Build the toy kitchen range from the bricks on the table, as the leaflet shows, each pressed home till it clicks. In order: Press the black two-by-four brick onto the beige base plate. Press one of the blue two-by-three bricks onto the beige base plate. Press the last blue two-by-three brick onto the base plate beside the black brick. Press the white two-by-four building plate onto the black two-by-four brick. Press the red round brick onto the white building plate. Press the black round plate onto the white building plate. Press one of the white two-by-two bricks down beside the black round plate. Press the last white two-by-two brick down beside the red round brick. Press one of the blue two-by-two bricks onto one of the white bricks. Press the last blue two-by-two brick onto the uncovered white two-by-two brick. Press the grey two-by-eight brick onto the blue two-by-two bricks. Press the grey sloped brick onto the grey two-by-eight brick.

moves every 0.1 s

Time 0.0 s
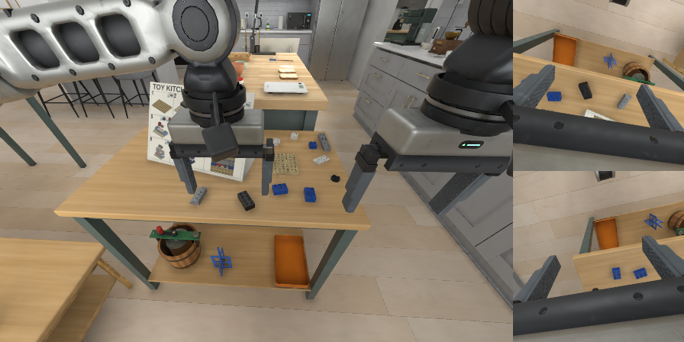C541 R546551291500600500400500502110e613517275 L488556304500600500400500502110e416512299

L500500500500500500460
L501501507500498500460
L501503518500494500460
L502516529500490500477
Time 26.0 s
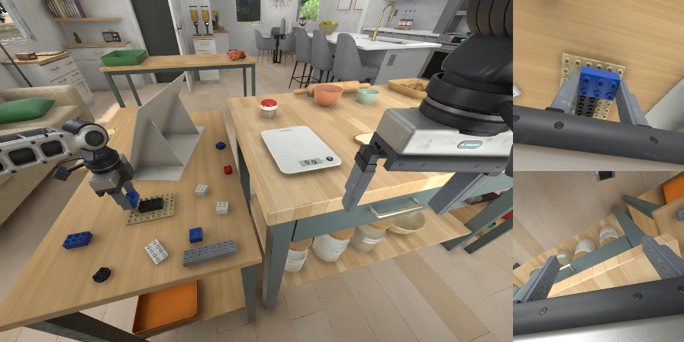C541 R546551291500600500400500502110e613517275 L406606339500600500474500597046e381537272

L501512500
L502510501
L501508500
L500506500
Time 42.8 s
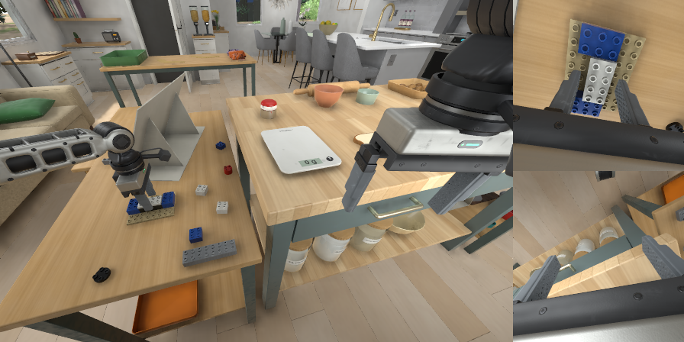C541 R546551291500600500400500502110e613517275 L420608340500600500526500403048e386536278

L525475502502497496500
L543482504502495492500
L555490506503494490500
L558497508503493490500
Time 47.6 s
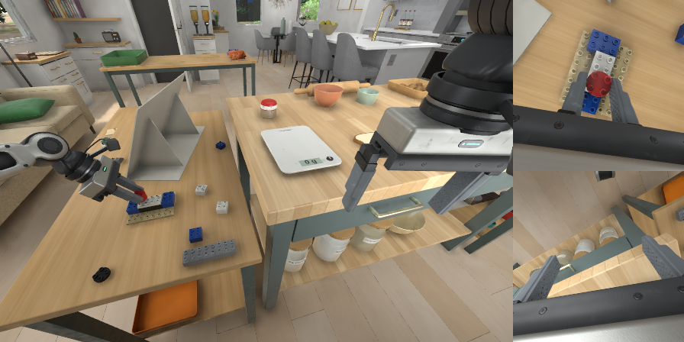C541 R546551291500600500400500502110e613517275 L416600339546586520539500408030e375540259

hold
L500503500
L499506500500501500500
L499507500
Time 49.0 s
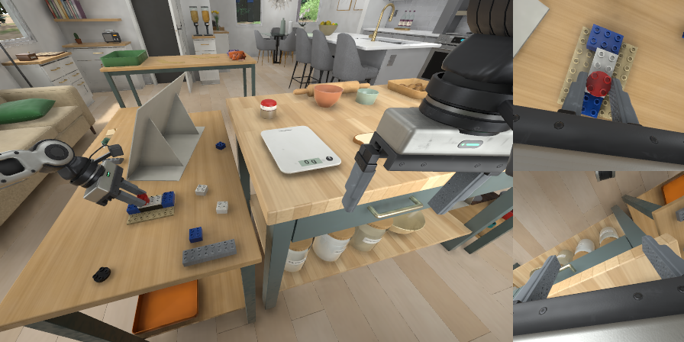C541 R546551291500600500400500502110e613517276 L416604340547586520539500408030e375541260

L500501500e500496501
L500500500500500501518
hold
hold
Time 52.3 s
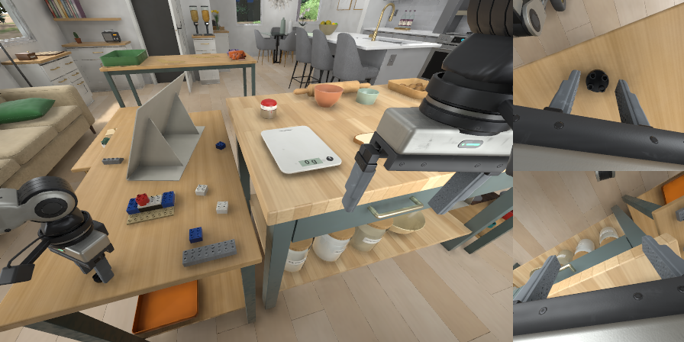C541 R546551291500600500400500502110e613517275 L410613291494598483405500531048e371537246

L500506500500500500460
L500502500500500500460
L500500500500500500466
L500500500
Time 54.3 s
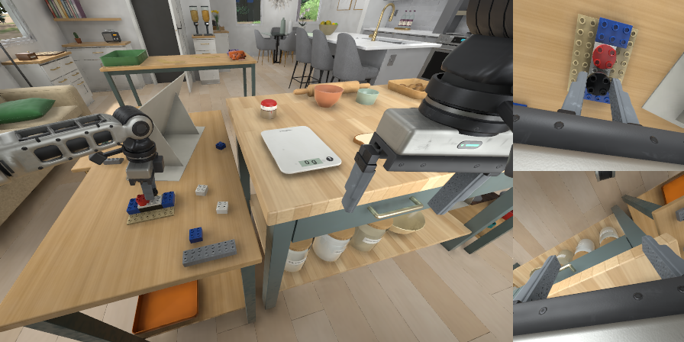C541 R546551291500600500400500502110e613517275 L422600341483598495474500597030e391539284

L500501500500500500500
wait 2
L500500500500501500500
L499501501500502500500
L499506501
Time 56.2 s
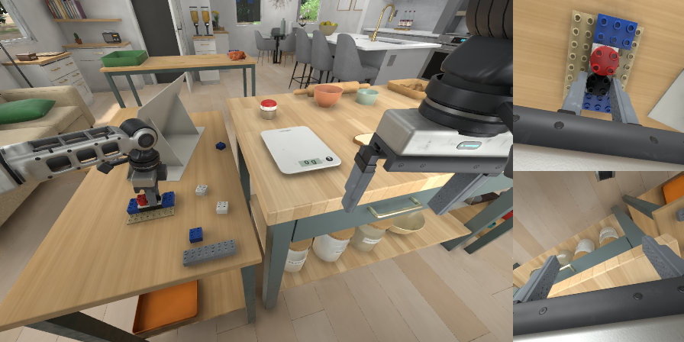C541 R546551291500600500400500502110e613517276 L422607342483598496475500597030e392542285

L500502500
L500501500
L500500500500500500517
hold
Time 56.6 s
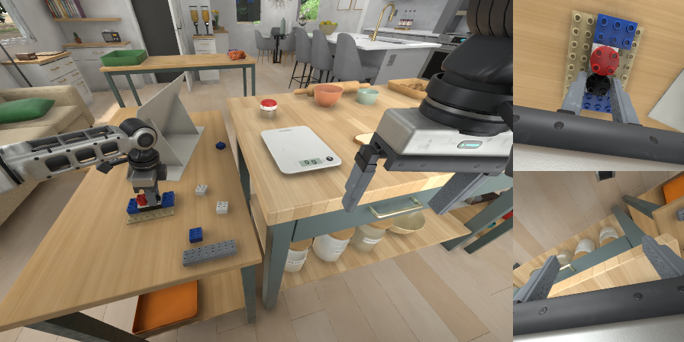C541 R546551291500600500400500502110e613517275 L422607342483598496475500597045e392542285

hold
hold
L500497500
L500487500
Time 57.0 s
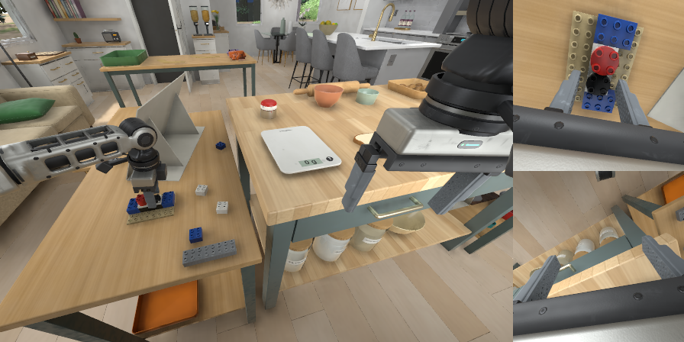C541 R546551291500600500400500502110e613517275 L422606342483598496476500597047e392542284

L503476501500501499500
L517475508500506497500
L533482515501511495500
L543493521501515494500
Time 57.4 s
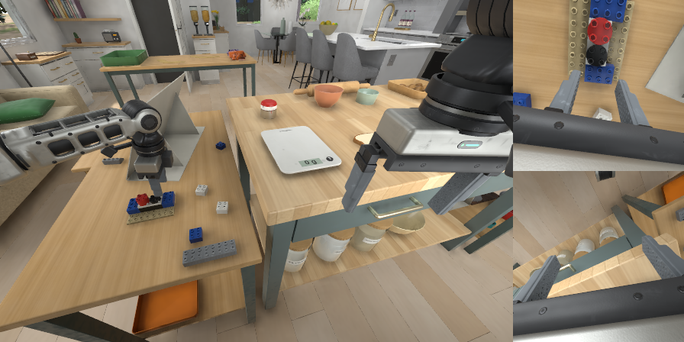C541 R546551291500600500400500502110e613517275 L431597346488599498486500599047e394539287

L547503523501516493500e528502522
L547509522500516492500e530504521
L543511520500515493500e529507517
L532512515500511495500e524507513
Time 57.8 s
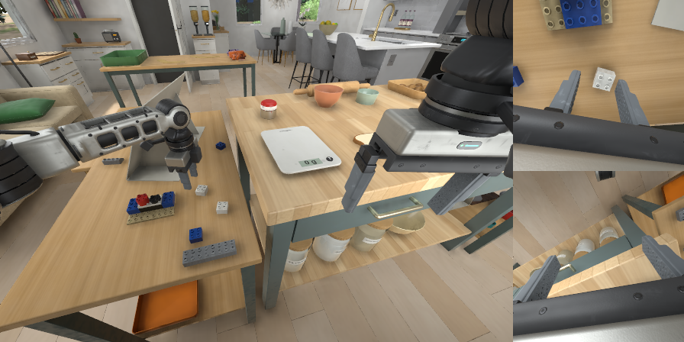C541 R546551291500600500400500502110e613517275 L448600354497600500507501600047e407541296

L519512509500507497500
L508508505
L503503501501501499500
L500500500
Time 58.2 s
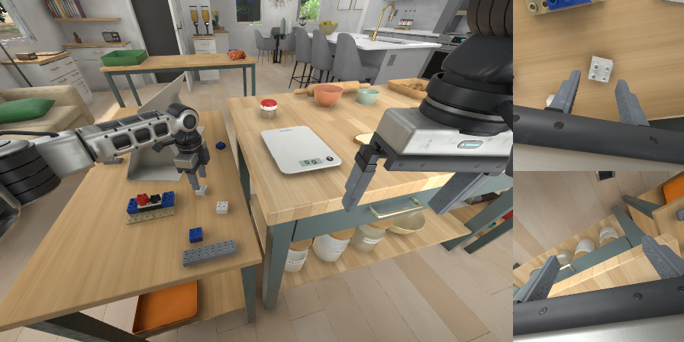C541 R546551291500600500400500502110e613517275 L453603357500600500513500599047e411543299

hold
hold
hold
L500511502
L499521503
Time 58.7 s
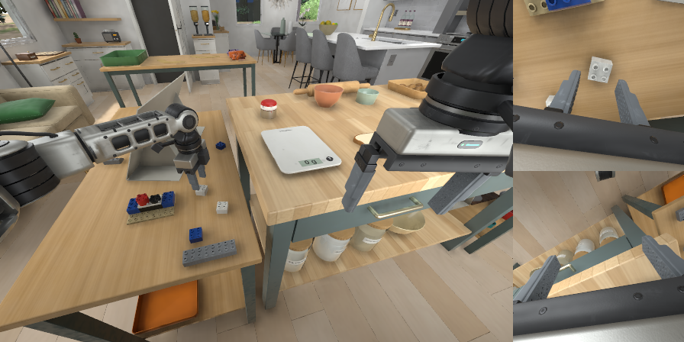C541 R546551291500600500400500502110e613517276 L453605357500600501513499599047e411544299

L499525502
L500520501
L500513500
L500506500500500500460
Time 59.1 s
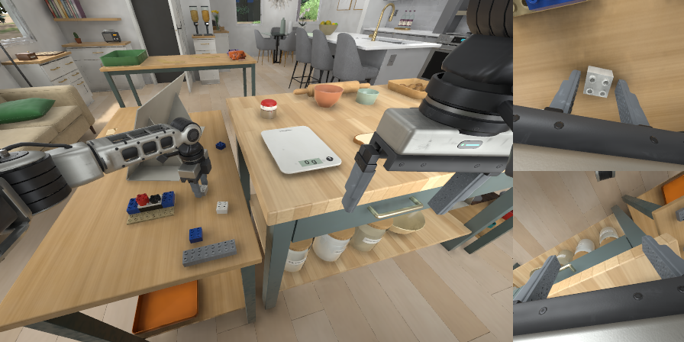C541 R546551291500600500400500502110e613517275 L453613358500600500513500599047e413548298

L500502500500500500460
L500501500500500500467
hold
L500498499
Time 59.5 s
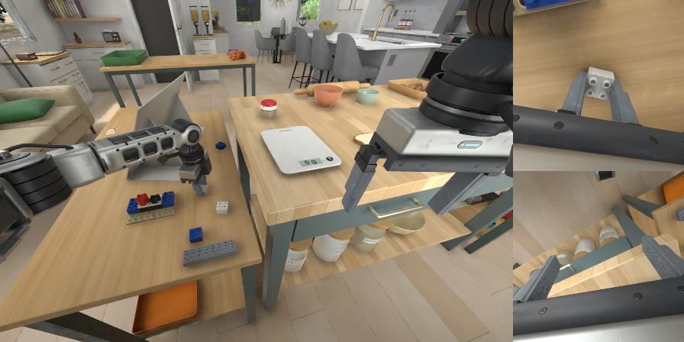C541 R546551291500600500400500502110e613517275 L453614358500600500513500599030e413548299

L499484498500499500500
L496469494500497500500
L485465479500490500500
L472470466500483500500e458485477
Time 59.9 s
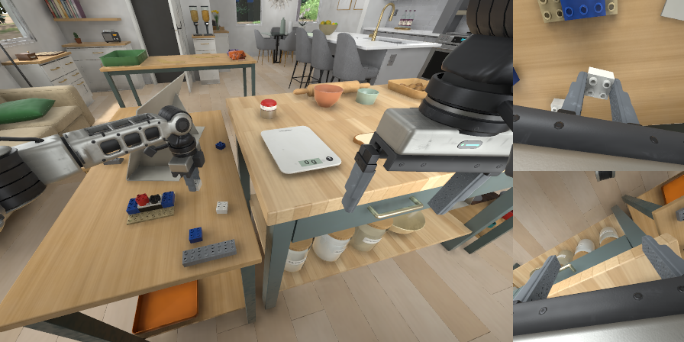C541 R546551291500600500400500502110e613517275 L449602351500600501503499600030e407544296

L457476474499479500500e459487473
L450483490499478500500e469491476
L459497501499483500500e483496486
L473507504499489500500
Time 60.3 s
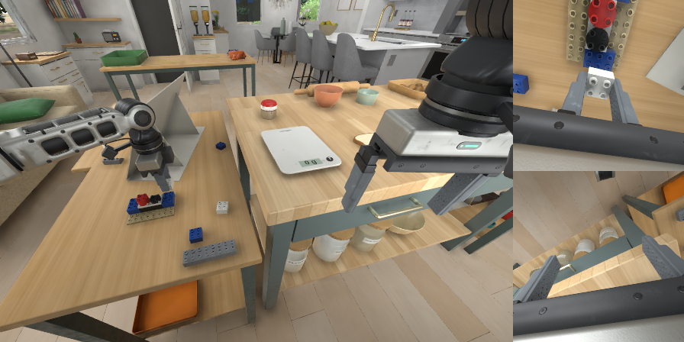C541 R546551291500600500400500502110e613517275 L433597347500600500478500598030e393540287

L487507503
L496503501
hold
hold
L500508500500499500500
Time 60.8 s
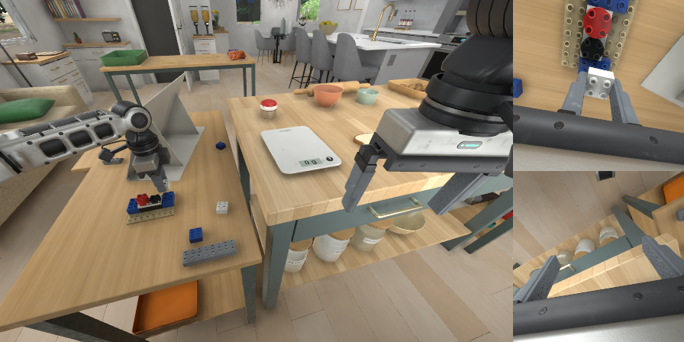C541 R546551291500600500400500502110e613517275 L429599348500600500474500597030e393540286

L499516500500498500500
L499517500
L500512501
L501508500
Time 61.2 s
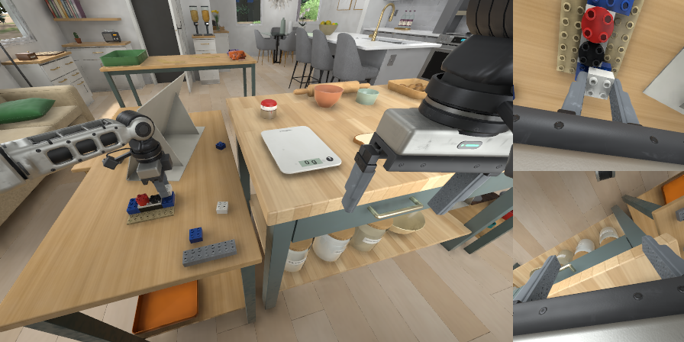C541 R546551291500600500400500502110e613517275 L429605348500600500472500596030e393543286

L500505500
L499503500
hold
L499501500
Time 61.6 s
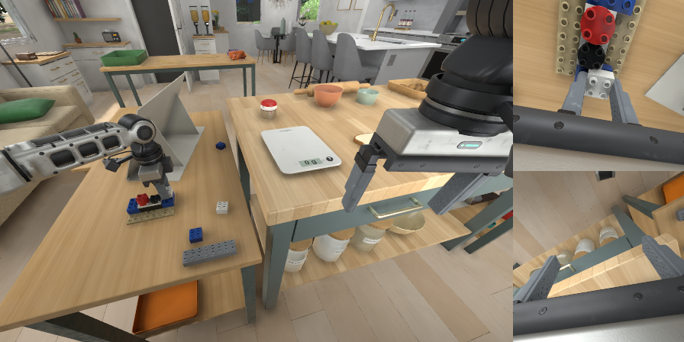C541 R546551291500600500400500502110e613517275 L429606348500600500472500596030e393544286

L499502500
L499504500
L500507500
L500510500
L500512500
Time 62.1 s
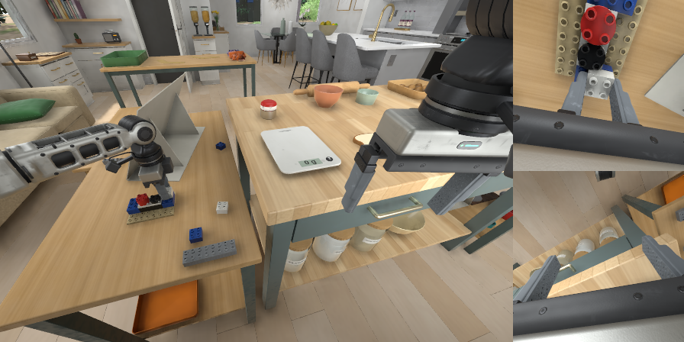C541 R546551291500600500400500502110e613517276 L429607348500600500472500596030e393544286

hold
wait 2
L500506500
L500502500
L500501500
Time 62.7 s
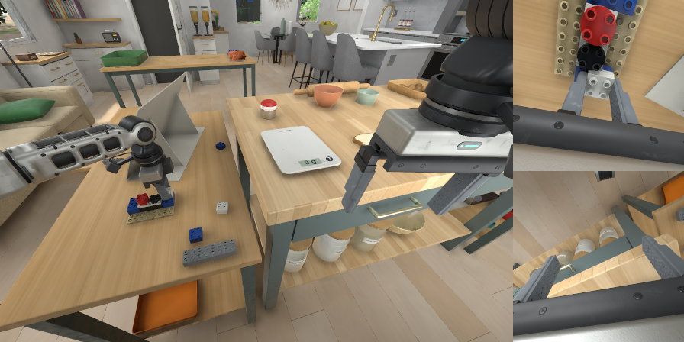C541 R546551291500600500400500502110e613517276 L429607348500600500472500596030e393544286

L500500500500500500518
hold
hold
hold
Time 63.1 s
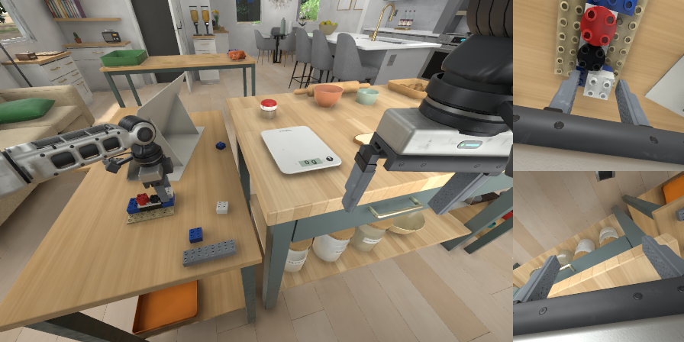C541 R546551291500600500400500502110e613517275 L429607348500600500472500596048e393544286

L500497500
L501484500
L505471499500501500500
L525472495500505500500
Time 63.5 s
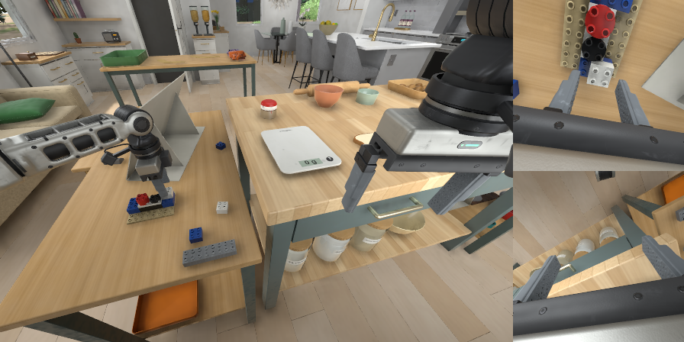C541 R546551291500600500400500502110e613517275 L430601348500600500473500596048e393542286

L547482490500508500500e514493514
L561495488500511500500e522498519
L563503487500511500500e528504521
L562509487499511500500e532507521
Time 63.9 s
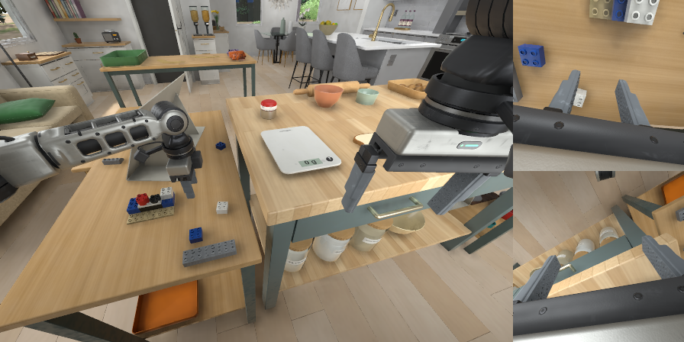C541 R546551291500600500400500502110e613517275 L456598343500600500489500599048e401541293

L558510488500510500500e532506519
L544513491500508500500
L529514494500505499500
L514510498500502499500
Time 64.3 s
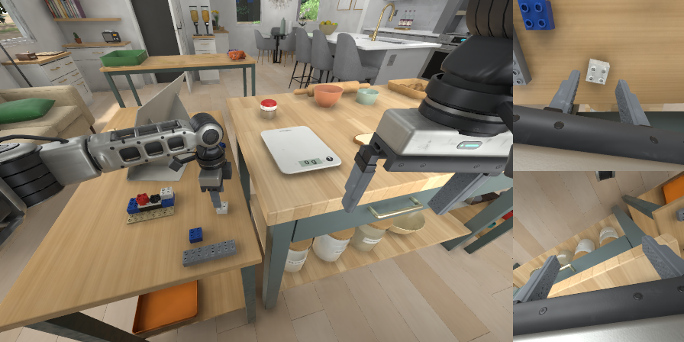C541 R546551291500600500400500502110e613517275 L472602339500600500498500600048e412544299

L504504500500501500500
hold
hold
L500510500
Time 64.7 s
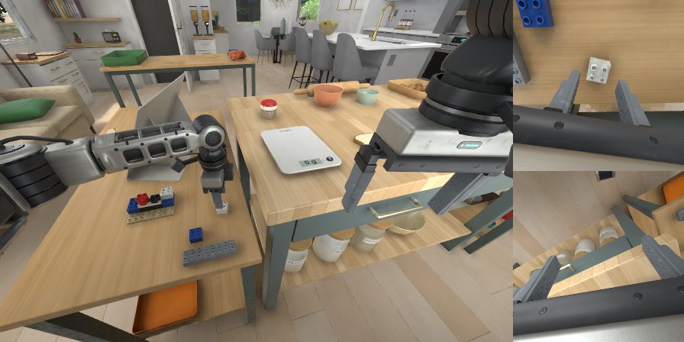C541 R546551291500600500400500502110e613517275 L473604339500600500499500600048e413545299

L500521500
L500524499
L500520500
L500513500
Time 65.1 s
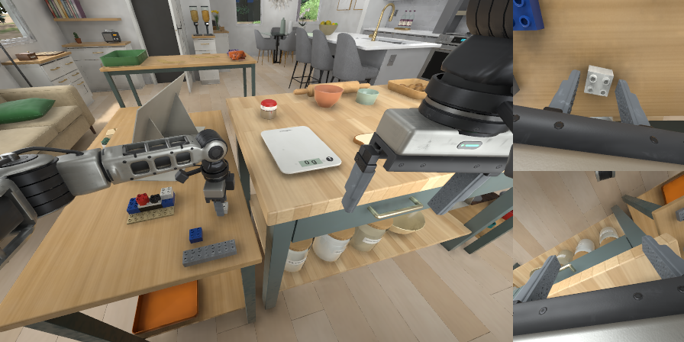C541 R546551291500600500400500502110e613517275 L473613339500600500499500600048e414549299

L501507500500500500460
L500502500500500500460
L500501500500500500469
hold
L499498500
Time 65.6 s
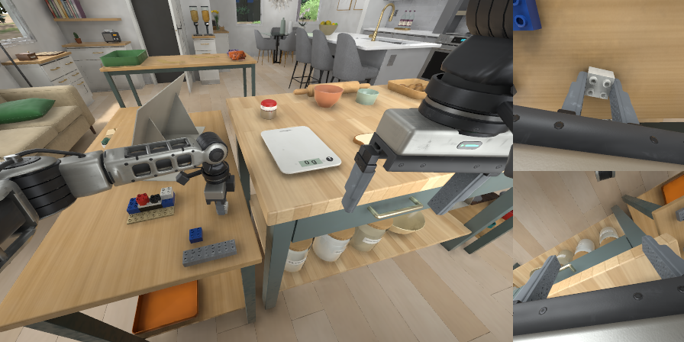C541 R546551291500600500400500502110e613517276 L473614339500600500499500600030e414550299

L497486500500499500500
L491473501
L474470501500497500500
L455475502500495500500e467485485
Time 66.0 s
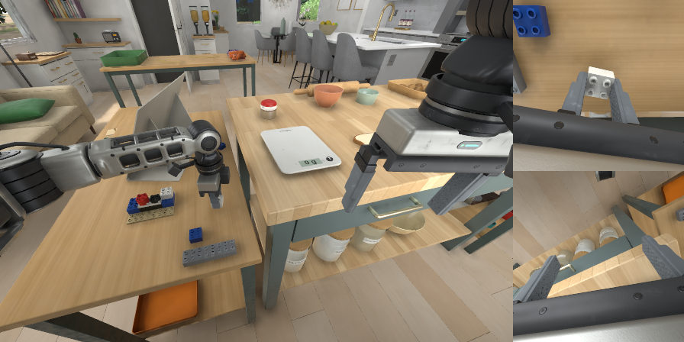C541 R546551291500600500400500502110e613517275 L470606340500600500498500600030e410546297

L444482503500494500500e462486479
L440487503500494500500e464490476
L440490502500494500500e467493474
L439491502499493500500e471491475
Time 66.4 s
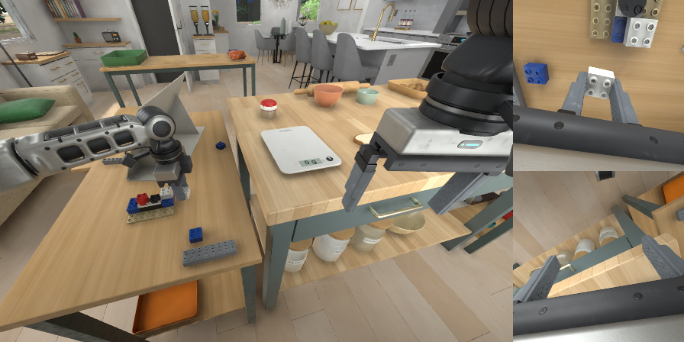C541 R546551291500600500400500502110e613517275 L443599340500600500488500599030e394541287

L439491503499493500500
L440491503500493500500
L441493503500494501500
L445498502500494501500
